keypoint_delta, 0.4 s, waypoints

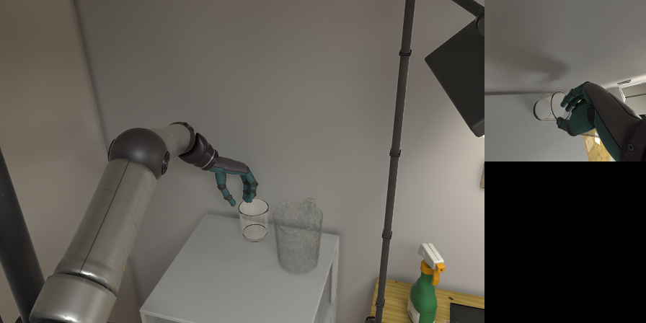R -55 759 1112, 17 96 -22, 88 -5 48, 21, tips 15 29 124, 21 67 125, 4 64 126, -12 64 122, -27 67 110. Camera 883, -3 50 86, 100 6 0

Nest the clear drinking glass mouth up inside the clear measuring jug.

R499540499506500502498500497t500502500i500496500m500498500r500500500l499499500
